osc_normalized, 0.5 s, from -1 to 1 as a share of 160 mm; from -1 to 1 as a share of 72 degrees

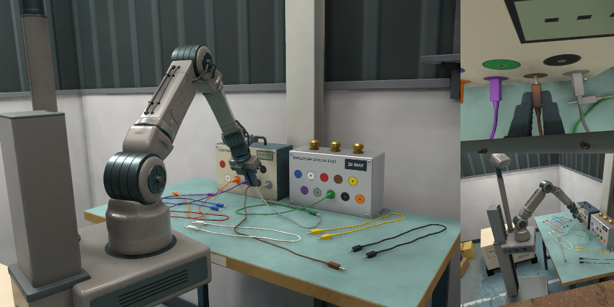R 655 252 71, 48 11 -87, 21 -98 0, 11. Base. Camera -335 -818 450, 63 76 -18, 77 -64 -4

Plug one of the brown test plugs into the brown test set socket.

[0.117, 0.025, 0.001, 0.000, 0.000, 0.000, 1.00, 0.000, 0.000, 0.000]
